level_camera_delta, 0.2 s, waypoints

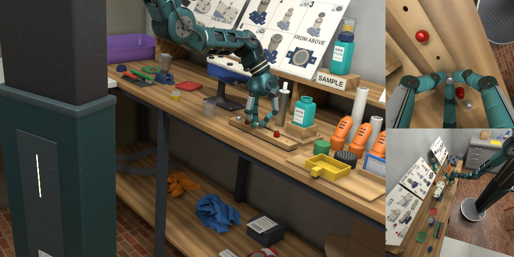R 228 464 1216, -1 100 -1, -93 -1 36, 13, tips 0 -15 152, 13 8 152, -13 7 152. Base. Camera 504, 2 38 93, 100 -6 0

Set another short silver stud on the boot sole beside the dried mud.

R499477501500498500487t500503499i496497498m503498498 B500500500
